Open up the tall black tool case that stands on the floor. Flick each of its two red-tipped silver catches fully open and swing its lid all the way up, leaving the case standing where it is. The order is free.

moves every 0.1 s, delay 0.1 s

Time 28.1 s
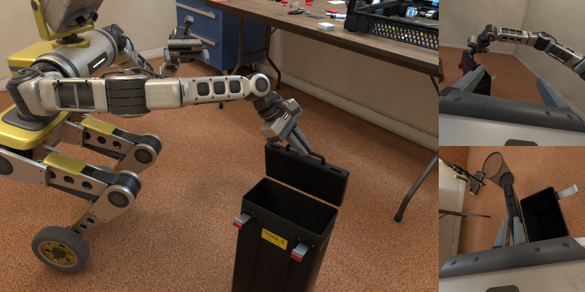C534 R556621424565574486445534424010e454574404 L475589497520507402402496480110e433645577

hold
R500500500500500500500
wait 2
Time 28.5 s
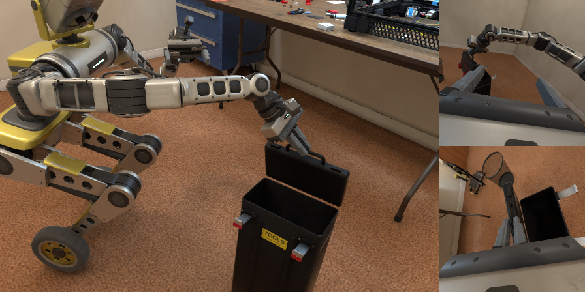C534 R556621424565574485445534424010e454574404 L475589496520507402402496480110e433645577

hold
R500500500
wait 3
R500500500500500500540
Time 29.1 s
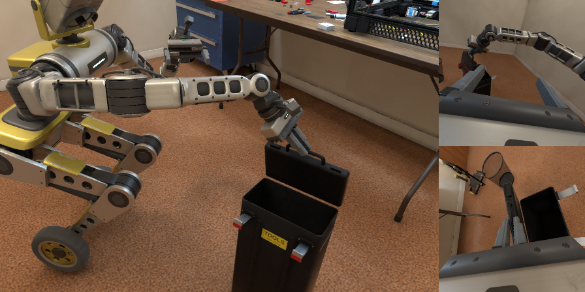C534 R556621424565574485445534424010e454574404 L475589496520507402402496480110e433645577

hold
hold
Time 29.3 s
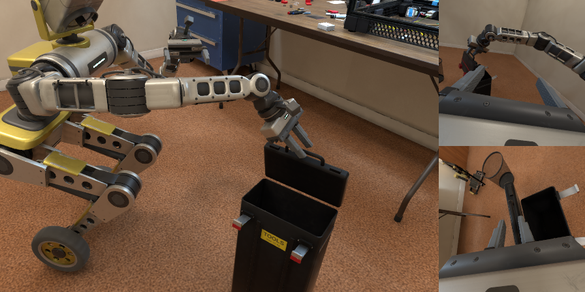C534 R556621424565574485445534424050e454574404 L475589497520507402402496480110e433645577

hold
R500500501
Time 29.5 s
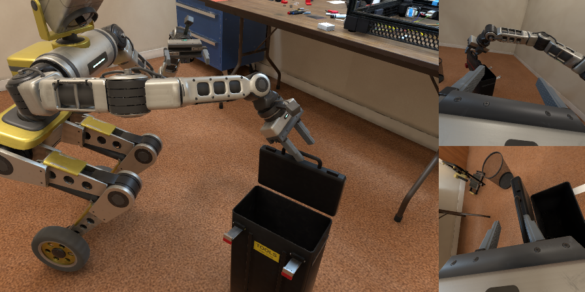C534 R556621424565574486445534424050e454574404 L475589497520507402402496480110e433645577

R497497501
R492493502501500500500
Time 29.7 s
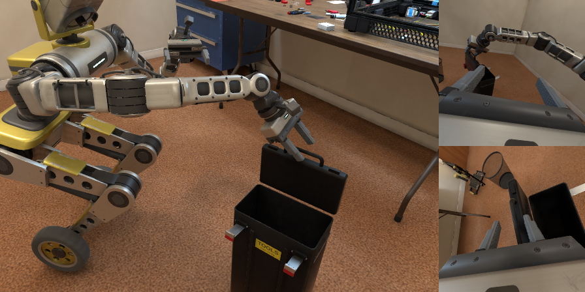C534 R556621424565574486445534424050e454573404 L475589497520507402402496480110e433645577

R485487500502500499500
R479482497503500498500
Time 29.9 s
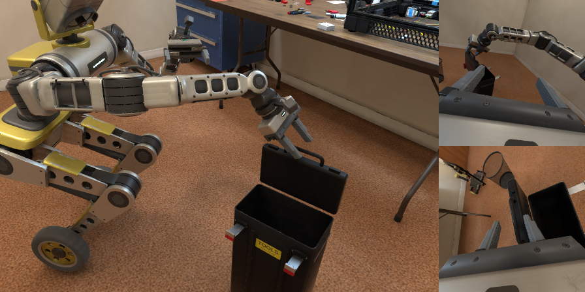C534 R552618424566574487445535424050e451571400 L475589497520507402402496480110e433645577

R475479493505501496500
R473480491506500495500
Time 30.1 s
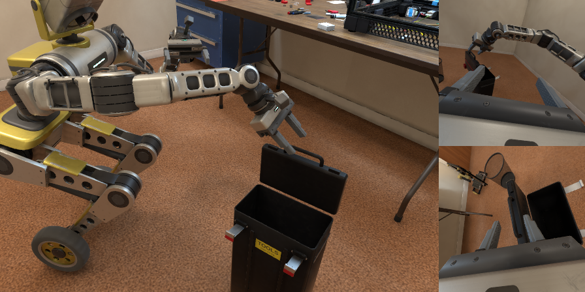C534 R547613423568572489446540426050e447568394 L475589497520507402402496480110e433645577

R476484490507500496500
R481489491506500496500
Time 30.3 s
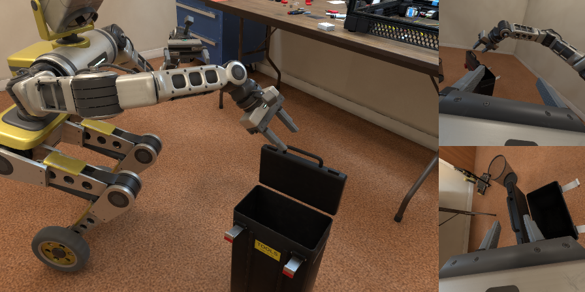C534 R540609420571570493448547429050e441566387 L475589497520507402402496480110e433645577

R488493493504500497500
R493496495503500499500
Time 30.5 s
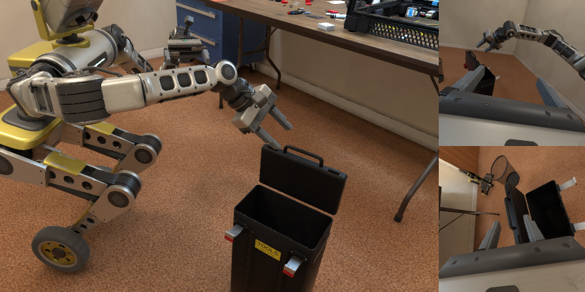C534 R538608419573569495449549430050e438566383 L475589497520507402402496480110e433645577

hold
hold
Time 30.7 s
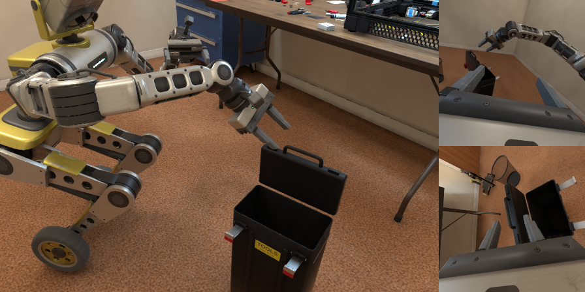C534 R538607418573569496449550430050e437567382 L475589496520507402402496480110e433645577

hold
R503502501499500500500
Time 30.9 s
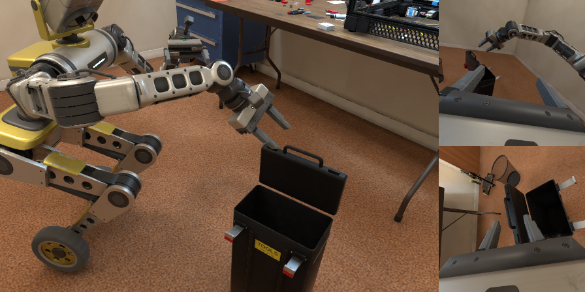C534 R538607418573569496449550430050e437566382 L475589496520507402402496480110e433645577

R507505503498500501500
R513508505496500503500
